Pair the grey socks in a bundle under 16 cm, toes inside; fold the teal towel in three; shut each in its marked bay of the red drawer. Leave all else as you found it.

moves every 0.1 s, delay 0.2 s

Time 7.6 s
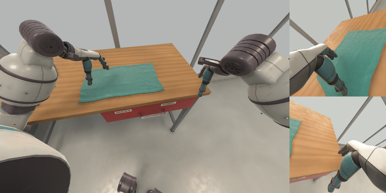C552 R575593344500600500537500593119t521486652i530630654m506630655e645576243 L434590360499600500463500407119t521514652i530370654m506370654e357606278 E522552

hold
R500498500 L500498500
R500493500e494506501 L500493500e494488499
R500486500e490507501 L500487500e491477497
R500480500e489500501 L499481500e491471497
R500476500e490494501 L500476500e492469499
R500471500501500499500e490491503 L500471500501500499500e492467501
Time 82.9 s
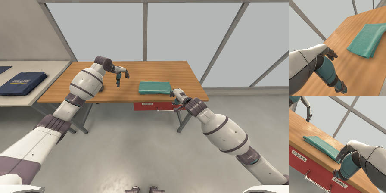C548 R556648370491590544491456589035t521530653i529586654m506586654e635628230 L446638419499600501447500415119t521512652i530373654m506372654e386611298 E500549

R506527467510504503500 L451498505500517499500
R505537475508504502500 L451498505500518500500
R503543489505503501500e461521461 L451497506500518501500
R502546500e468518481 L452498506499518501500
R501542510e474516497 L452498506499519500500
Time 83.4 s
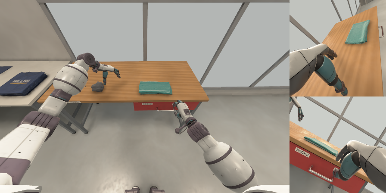C548 R559663354489580560500440580035t521530653i529586654m506585654e619638199 L418637422500600501420501440119t521514652i530370653m506370654e380602300 E500549

R501537516e479514507 L452499506499519500500
R501528521e485512515 L452498506500518501500
R502521523e490509519 L453499505500517502500
R502515525e494507522 L460509504500515502500
R502510525e496505523 L470517504500511501500
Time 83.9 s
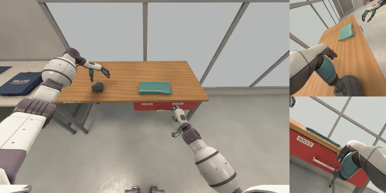C548 R559681362490579560500440580035t521530653i529586654m506585654e609645203 L393636424501600501405501470119t521514652i530370653m506370654e382587311 E500549

R502509522500500500500e498504520 L484525502499507502500
R502506518e498503516 L494524501
R501503511e499502510 L499516500
Re500501504
L500500500
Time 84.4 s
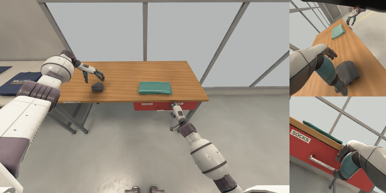C548 R560685372490579560500440580035t521530653i529586654m506585654e607647213 L384646424501600500402501481119t521514652i530370653m506370654e389579319 E500549

hold
hold
hold
hold
L500501500
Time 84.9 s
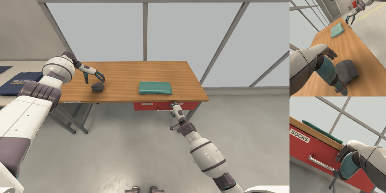C548 R560685373490579560500440580035t521530653i529586654m506585654e608647213 L384646424500600500402500481119t521514652i530370653m506370654e389579319 E500549

hold
hold
hold
R500504502 L500505501
R499509504 L500513500
R499510505 L501519500
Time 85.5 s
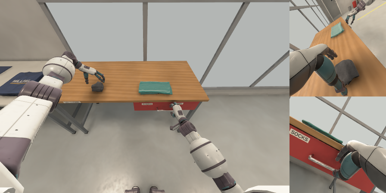C548 R560685373490579560500440580035t521530653i529586654m506585654e607648213 L384647424500600500402500481119t521514652i530370653m506370654e390579320 E500549

R500508504 L500520500
R500507503 L500518501500499500500
R500508502 L500517500
R499506502 L501511499
R500502501
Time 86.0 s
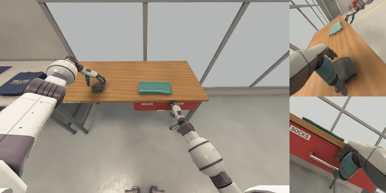C548 R560690375490579560500440580035t521530653i529586654m506585654e604649214 L385657424500600500402500480119t521514652i530370653m506370654e396577324 E500549

hold
hold
L500501500
R500501500 L500502500502500500500
L501502499505500501500
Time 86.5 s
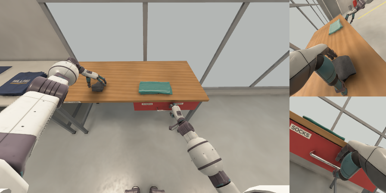C548 R560690375490579560500439580035t521530653i529586654m506585654e603650215 L385658424500600500402500480119t521514652i530370653m506370654e396577324 E500549

R499501500 L499503497507500501500
L500502497507500501500
R500500501 L500501499505500500500
L501502499
L501502501
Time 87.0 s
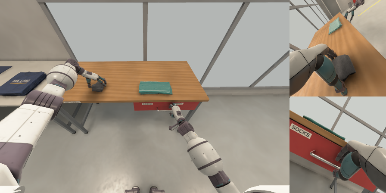C548 R560691376490579560500439580035t521530653i529586654m506585654e604650215 L385659424497600509402499480119t521514652i530370653m506370654e387590313 E500549

R500501501t500499500 L500503501t500495501i500501500m500501500
Rt500503500i500496500m500497500 L500502500t500491501i500504501m500505500
Rt500504500i500495500m500496500 Lt500491501i500505501
Lt500493500i500507500m500505500
Rt500503500i500495500m500496500 Lt500494500i500506500m500505500
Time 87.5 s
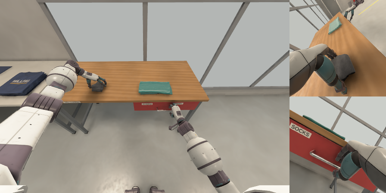C548 R559691376490579560500440580030t521532653i529583655m506583654e603650215 L385660424498599510402500480111t521506653i530374654m506374654e387590313 E500549

Rt500503500i500495500m500496500 L500501500t500494500i500505500m500505500
Ri500495500m500496500 L500502500t500494500i500506500m500505500
Rt500503500i500495500m500496500 L500503501t500493500i500506500m500505500
Rt500503500i500495500m500496500 L500503501t500493500i500505500m500505500
Rt500504500i500495500m500496500 L500502500t500494500i500506500m500505500
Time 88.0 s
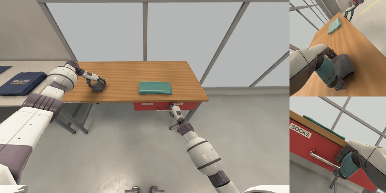C548 R559691376490579560500440580021t521536653i529577655m506578654e603650215 L385660424498599510402500480095t521497653i530383654m506380654e387590313 E500549

Rt500504500i500495500m500496500 L500502500t500495500i500506500m500505500
Rt500504500i500495500m500496500 L499502500t500495500i500506500m500505500
Rt500504500i500495500m500496500 L500502501i500506500m500505500
Rt500504500i500494500m500496500 L500503500t500495500i500506500m500505500
Rt500499500i500499499m500496500 Li500506500m500505500
